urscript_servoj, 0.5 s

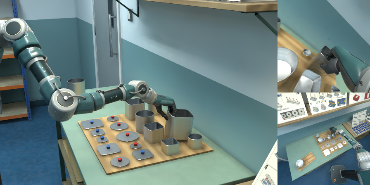R joints -35 31 63 85 34 -42 15, 167 -754 930, 12 -23 -97, 44 -86 26, 0, tips 16 43 123, 20 56 125, 5 53 124, -12 50 121, -27 52 109. Torso joints 826. Base. Camera -1220 -682 1510, 95 4 -32, 3 -100 -2
servoj([-0.6176, 0.5457, 1.0936, 1.4883, 0.5857, -0.7285, 0.2543])
rq_move(255)
set_thumb([0.016, 0.043, 0.123])
set_index([0.020, 0.056, 0.125])
set_middle([0.005, 0.053, 0.124])
set_ring([-0.012, 0.050, 0.121])
set_little([-0.027, 0.052, 0.109])
set_torso([0.826])
set_base([0.000, 0.000, 0.0000])

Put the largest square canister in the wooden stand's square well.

servoj([-0.6267, 0.5492, 1.1043, 1.5043, 0.5911, -0.7457, 0.2587])
set_thumb([0.018, 0.065, 0.112])
set_index([0.020, 0.042, 0.119])
set_middle([0.005, 0.045, 0.121])
set_ring([-0.012, 0.047, 0.120])
